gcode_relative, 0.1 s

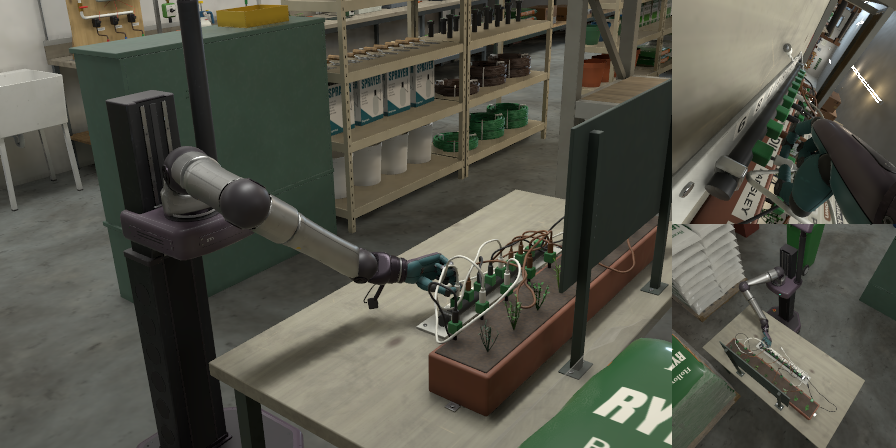R 640 291 79, 96 13 -25, -14 99 -1, 0, tips 16 37 106, 22 58 109, 7 45 63, -10 43 56, -23 42 51. Base. Camera 1402 -946 845, -63 68 -38, 75 66 -6

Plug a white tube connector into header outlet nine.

M100 (thumb) 0.2 1.2 -1.5
M100 (index) 0.4 -1.1 -1.3
